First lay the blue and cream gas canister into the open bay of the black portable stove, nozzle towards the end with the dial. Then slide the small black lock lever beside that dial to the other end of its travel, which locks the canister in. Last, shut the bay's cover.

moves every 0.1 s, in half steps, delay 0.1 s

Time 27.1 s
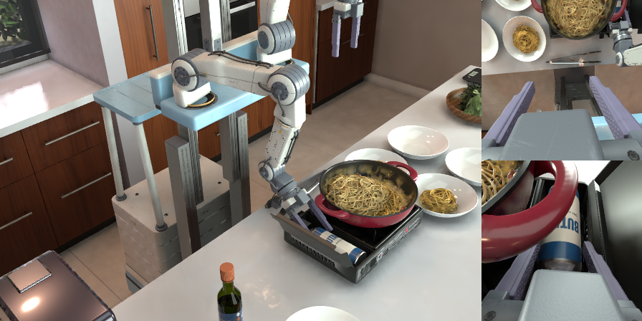C534 R549754527556560443429500429062e525643555 L569639599500600500429500430080e529568660

R500488500500500500503
R500484500
hold
hold
R500498500
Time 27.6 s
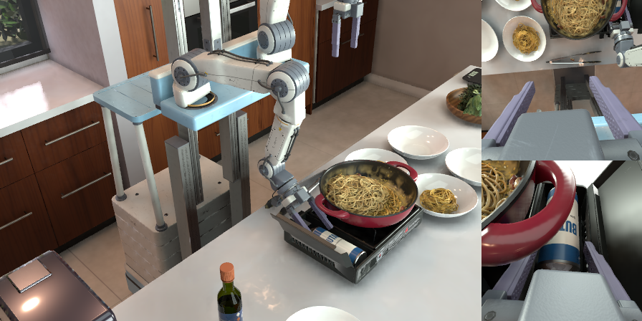C534 R549752527556560443429500429065e525641555 L569639599500600500429500430080e529568660

hold
hold
hold
hold
hold
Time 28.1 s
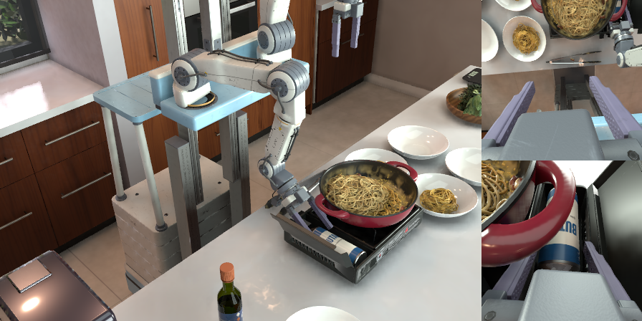C534 R549752527556560443429500429065e525641555 L569639599500600500429500430080e529568660

hold
hold
hold
R490484511
R478470522
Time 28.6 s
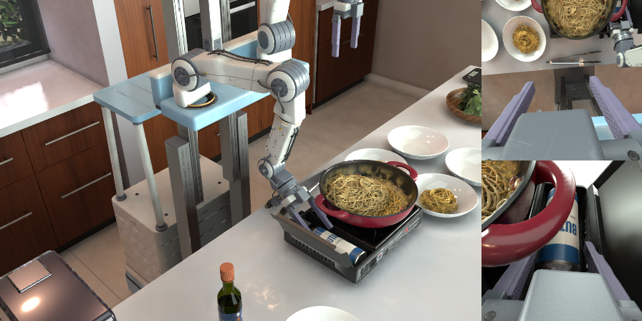C534 R549752527556560443429500429065e525641555 L569639599500600500429500430080e529568660

R463460539501500503500
R451464554503502504500
R444472573505502507500
R443482588507502508500
R456490599508500506500
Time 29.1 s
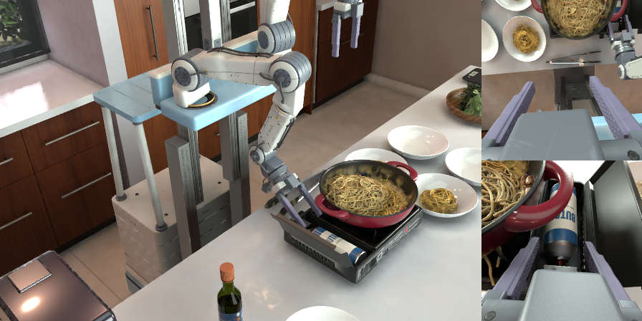C534 R541745537554563444429500430065e526636559 L569639599500600500429500430080e529568660

R473500600504500504460
R488516588502500501460
R498530571500500500460
R502542546500500500473
R505542525
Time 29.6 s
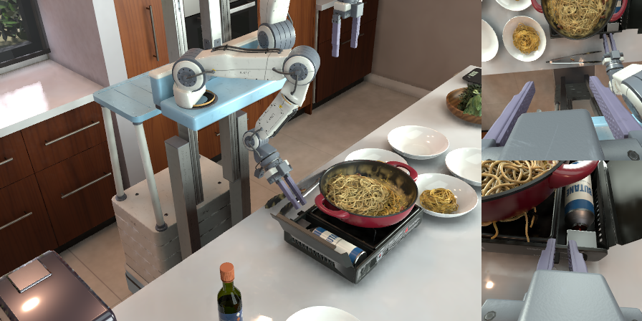C534 R536747555553565446429500430003e536640578 L569639599500600500429500430080e529568660

R505532512
hold
hold
hold
hold
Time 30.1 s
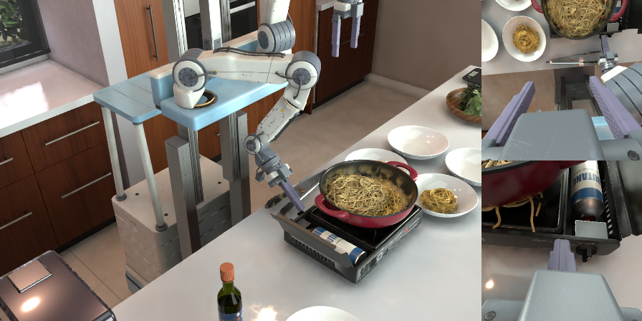C534 R537752558553565446429500430000e538646584 L569639599500600500429500430080e529568660

hold
hold
hold
hold
hold
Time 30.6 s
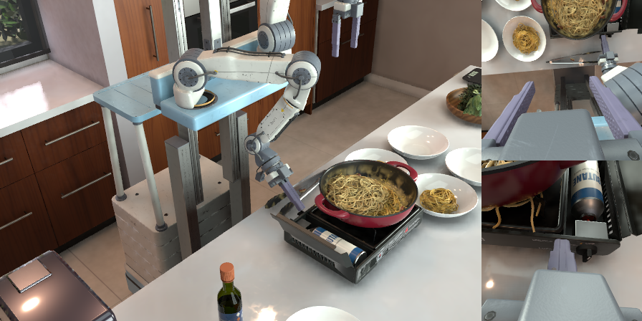C534 R537752558553566446429500430000e538646584 L569639599500600500429500430080e529568660

hold
hold
R500504500
R500510500
R500514500
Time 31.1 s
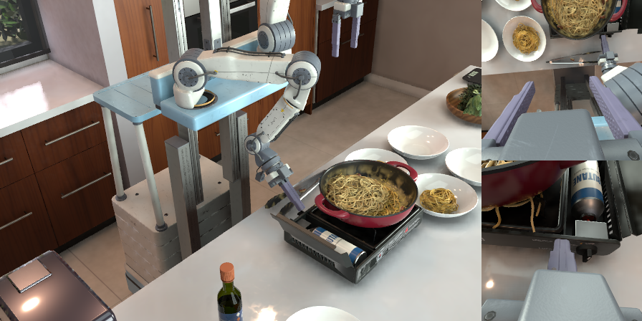C534 R537752558553566446429500430000e538646584 L569639599500600500429500430080e529568660

R500514500
R500514500
R499516502
R499518502
R497522501
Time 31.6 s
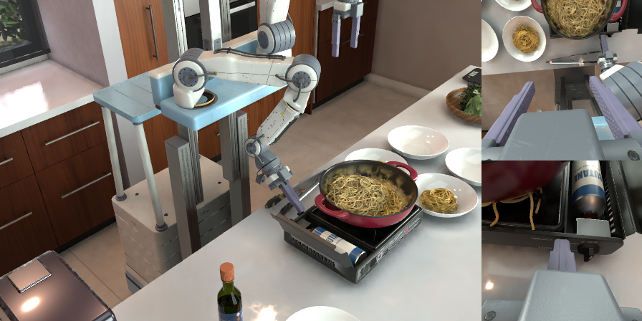C534 R537754558553565445429500430000e538649584 L569639599500600500429500430080e529568660

R497526501
R498526499
R500520500
R498518499
R498518499
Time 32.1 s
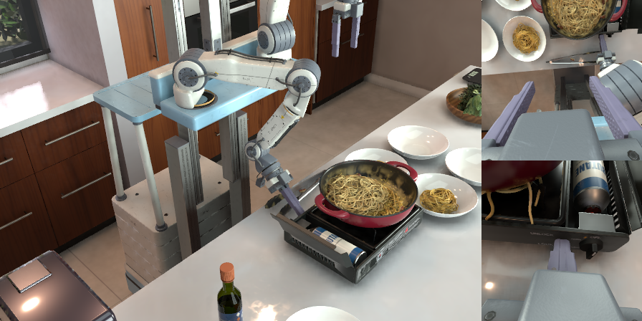C534 R537758558553565446429500430000e538652584 L569639599500600500429500430080e529568660

R498518499502498501500
hold
hold
R500502500
hold
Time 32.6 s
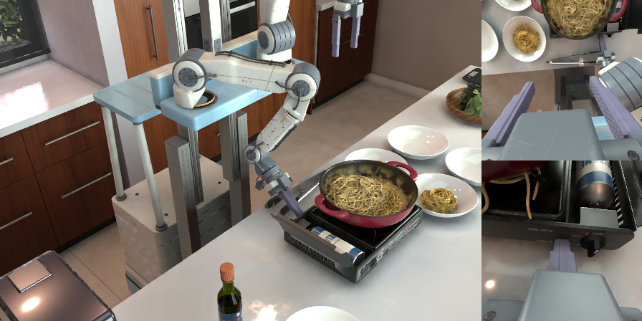C534 R537760558553565447429500429000e538655583 L569639599500600500429500430080e529568660

hold
hold
hold
hold
hold
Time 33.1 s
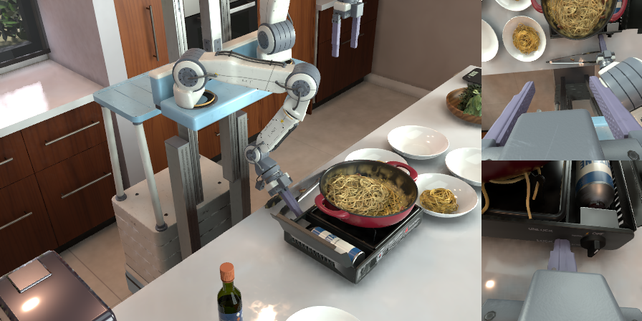C534 R537760558553565447429500429000e538655583 L569639599500600500429500430080e529568660

R496474503504502504500
R489446504511502510500
R483426498514502516500
R476426490519502521500
R468436475525500526500
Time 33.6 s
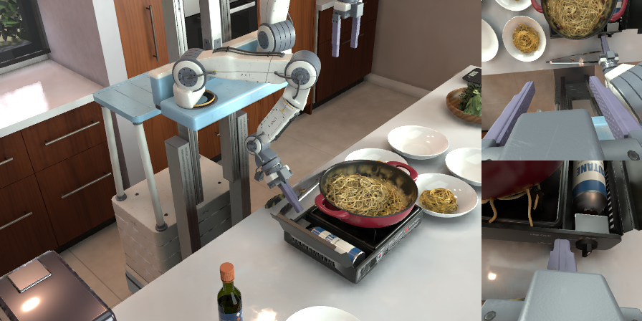C534 R535753558549571450429500430000e537645582 L569639599500600500429500430080e529568660

R457442461530500529534
R442446446531500531500
R427450439530500530500
R416454436525500526500
R408462434522500520500
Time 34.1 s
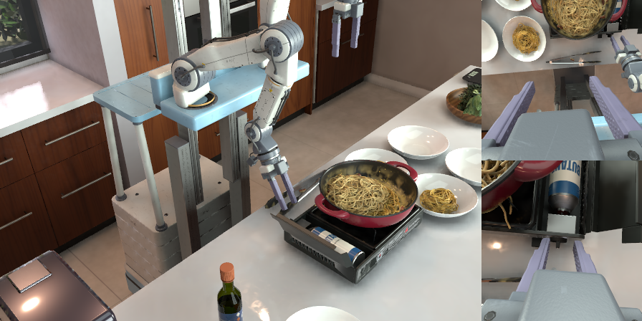C534 R523740547531589467428499430034e516611559 L569639599500600500429500430080e529568660

R413476437513500513500
R427486441
R457498447503500504500
R486504453
R512506462
